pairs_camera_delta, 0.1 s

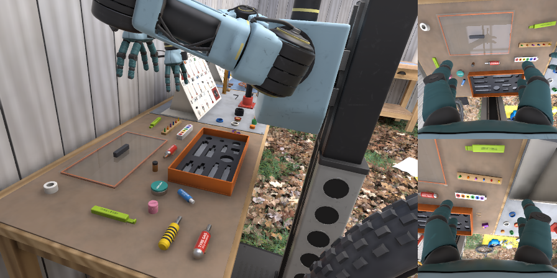R -124 -217 1017, 9 91 40, 16 -41 90, 112, tips 19 -66 131, 19 66 131, -19 66 131, -19 -66 131. L -204 -203 749, -8 90 42, 34 -37 86, 112, tips 19 66 131, 19 -66 131, -19 -66 131, -19 66 131. Base. Camera 422, 8 -90 -42

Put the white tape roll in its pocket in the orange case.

R: position x=-7 y=+7 z=+4 rotation rx=+0.0 ry=+0.0 rz=-0.1 thumb thumb_x=+0 thumb_y=+0 thumb_z=+0 index index_x=+0 index_y=+0 index_z=+0 middle middle_x=+0 middle_y=+0 middle_z=+0 ring ring_x=+0 ring_y=+0 ring_z=+0 | L: position x=-4 y=+5 z=-1 rotation rx=-0.1 ry=+0.9 rz=+0.4 grip=-3 thumb thumb_x=+0 thumb_y=-6 thumb_z=+0 index index_x=+0 index_y=+6 index_z=+0 middle middle_x=+0 middle_y=+6 middle_z=+0 ring ring_x=+0 ring_y=-6 ring_z=+0 | base forward=+0 left=+0 turn_left=+0.0
